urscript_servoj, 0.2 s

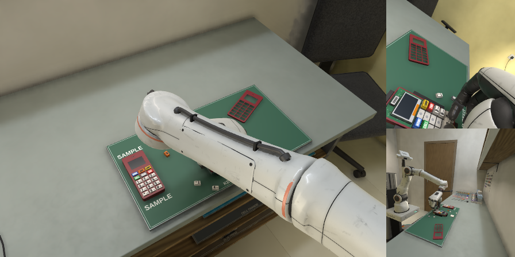R joints -13 16 95 -71 104 86, 586 -32 37, 0 -7 -100, -12 -99 7, 0, tips 25 51 155, 26 81 157, 9 63 95, -14 59 85, -30 58 77. Torso joints 331. Base. Camera 262 267 688, 53 -35 -77, -50 -86 5
servoj([-0.2271, 0.2837, 1.6574, -1.2384, 1.8119, 1.5032])
rq_move(255)
set_thumb([0.025, 0.051, 0.155])
set_index([0.026, 0.081, 0.157])
set_middle([0.009, 0.063, 0.095])
set_ring([-0.014, 0.059, 0.085])
set_little([-0.030, 0.058, 0.077])
set_torso([0.331])
set_base([0.000, 0.000, 0.0000])

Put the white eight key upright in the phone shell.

servoj([-0.2269, 0.2814, 1.6626, -1.2376, 1.8089, 1.5061])
set_thumb([0.025, 0.054, 0.154])
set_index([0.026, 0.079, 0.156])
set_little([-0.030, 0.057, 0.078])
